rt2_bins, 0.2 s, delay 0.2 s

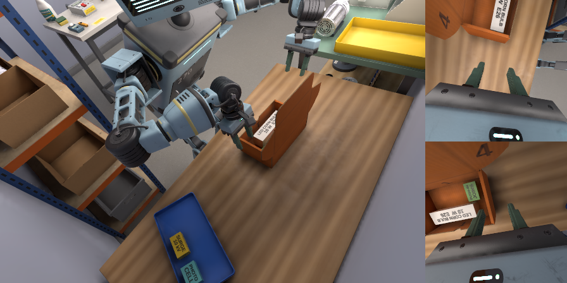R 513 -194 129, 21 -1 -98, -7 -100 -1, 50. L 518 159 167, -1 -36 -93, -100 6 -1, 50. Base. Camera 828 -565 776, -50 38 -78, 77 60 -20

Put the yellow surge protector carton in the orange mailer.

0 125 88 128 127 127 128 139 128 128 128 128 128 128 139 128 128 128
